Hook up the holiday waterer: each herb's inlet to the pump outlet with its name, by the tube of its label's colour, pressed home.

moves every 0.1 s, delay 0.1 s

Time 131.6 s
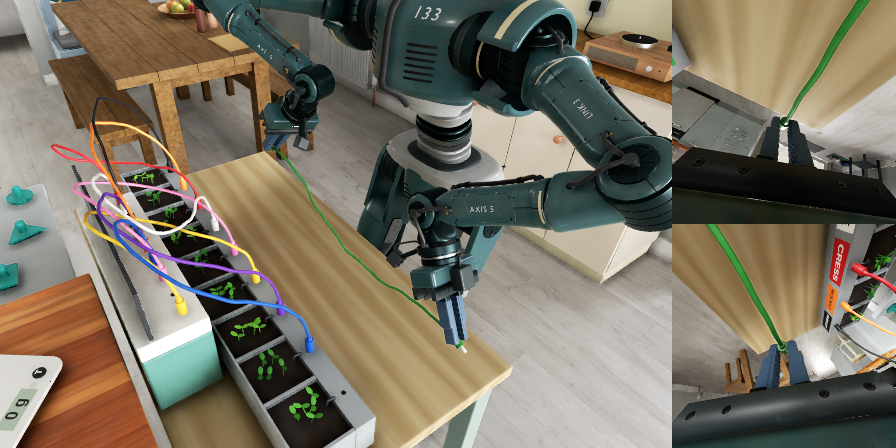C537 R463627484452581535418474449012e438552509 L548657371520582447574523563013e585573359

R496460463485512500500 L498497488505490514500
R495462461485511500500 L497497489505490514500
R493463459486511500500 L496497489506490513500
R492465457486511500500 L495496490506490513500
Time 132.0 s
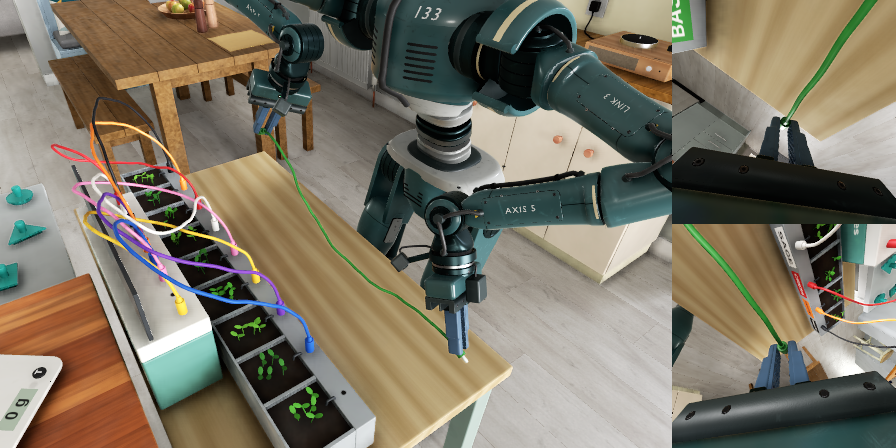C537 R461610467458588524411465471012e440542512 L548655366510589456558531575013e602571363

R492466456485511501500 L494496491505489513500
R492468454485511501500 L493496492505489513500
R491471452485511500500 L493496492506490513500
R491476451485511500500e510492482 L491495492506490514500
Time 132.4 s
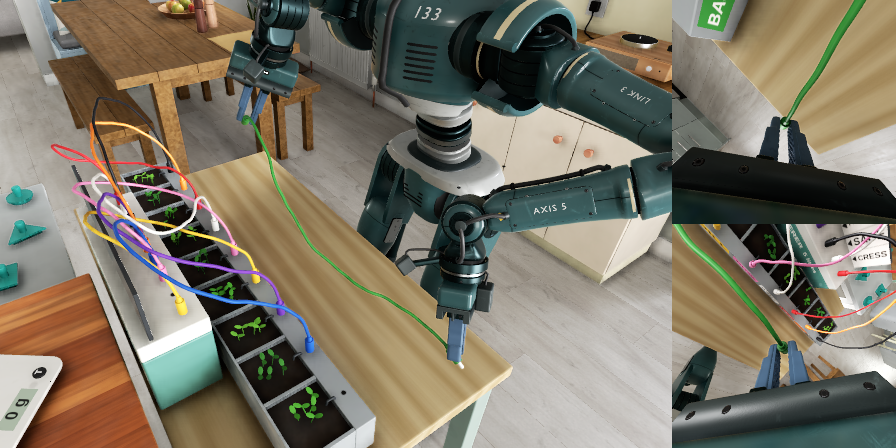C537 R458595448461592511408462495012e443537508 L545654362498593464538534586013e611569367

R491482450485511501500e511494479 L490495493506490514500
R491489448485512501500e511500476 L489494495505490513500
R490495446484511500500e511505473 L487493495505489513500
R491501445484511500500e510511472 L485492496506489513500
